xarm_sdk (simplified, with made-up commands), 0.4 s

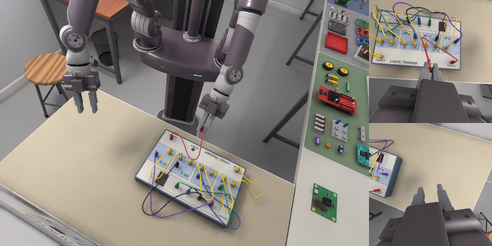R 487 -269 207, 42 14 -90, 26 -97 -3, 35. L 430 132 161, 55 -20 -81, -34 -94 0, 11. Base. Camera 860 64 806, -56 0 -83, -19 97 12
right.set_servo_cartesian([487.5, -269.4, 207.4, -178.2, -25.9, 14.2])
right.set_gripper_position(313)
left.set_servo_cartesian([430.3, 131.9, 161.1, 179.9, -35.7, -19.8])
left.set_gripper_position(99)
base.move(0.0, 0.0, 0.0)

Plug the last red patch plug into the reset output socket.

right.set_servo_cartesian([483.7, -301.9, 202.7, -179.8, -24.4, 11.7])
left.set_servo_cartesian([447.2, 125.0, 116.0, 180.0, -35.8, -19.9])
left.set_gripper_position(0)
